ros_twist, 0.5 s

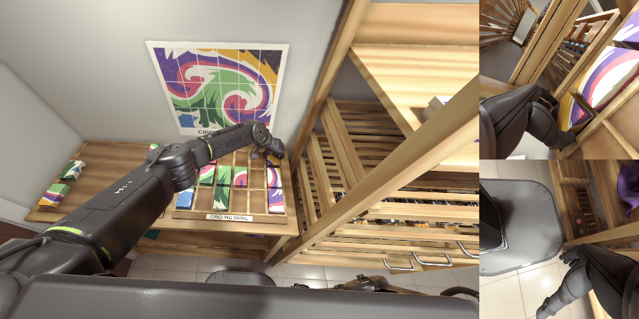R 82 -216 512, -49 -34 -80, 66 46 -60, 81, tips 13 -10 103, 18 89 104, 3 90 105, -11 90 102, -24 88 86. L 583 -117 899, 21 0 -98, 1 100 1, 31, tips 14 -9 105, 13 -67 105, 5 -38 53, -8 -36 47, -18 -35 43. Base. Camera 127 2 1489, 60 3 -80, 5 -100 0

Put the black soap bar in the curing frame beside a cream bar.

right_twist: {linear: {x: 0.000, y: 0.000, z: 0.000}, angular: {x: 0.00, y: 0.00, z: 0.00}}
right_gripper: {position: 0.081}
right_thumb: {thumb_x: 0.000, thumb_y: 0.000, thumb_z: 0.000}
right_index: {index_x: 0.000, index_y: 0.000, index_z: 0.000}
right_middle: {middle_x: 0.000, middle_y: 0.000, middle_z: 0.000}
right_ring: {ring_x: 0.000, ring_y: 0.000, ring_z: 0.000}
right_little: {little_x: 0.000, little_y: 0.000, little_z: 0.000}
left_twist: {linear: {x: 0.000, y: 0.000, z: -0.005}, angular: {x: 0.00, y: 0.00, z: 0.00}}
left_gripper: {position: 0.034}
left_thumb: {thumb_x: -0.004, thumb_y: 0.037, thumb_z: 0.004}
left_index: {index_x: -0.003, index_y: -0.035, index_z: 0.005}
left_middle: {middle_x: 0.000, middle_y: 0.000, middle_z: 0.000}
left_ring: {ring_x: 0.000, ring_y: 0.000, ring_z: 0.000}
left_little: {little_x: 0.000, little_y: 0.000, little_z: 0.000}
cmd_vel: {linear: {x: 0.000, y: 0.000}, angular: {z: 0.000}}
